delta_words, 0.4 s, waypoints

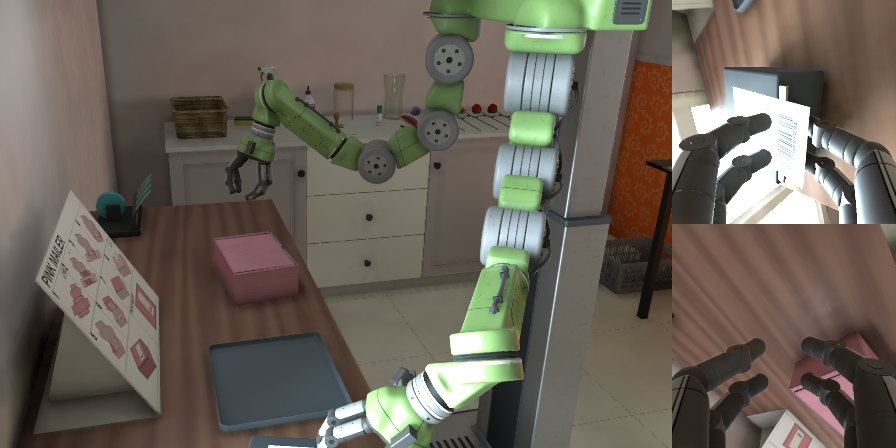R -228 520 1570, -30 94 -15, 91 24 -35, 30, tips 18 -23 146, 18 23 146, -18 23 147, -18 -23 147. L 9 596 664, -70 71 5, 71 70 -5, 22, tips 19 19 146, 18 -19 146, -18 -19 146, -18 19 146. Base. Camera 1475, 1 36 93, 100 -2 0

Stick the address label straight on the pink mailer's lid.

R right 0 tipaway 0t500500500i500500500m500500500r500500500 L right 2 up 4 tipaway 0 close 4t500498499i500503500m500503499r500497500 B500500500
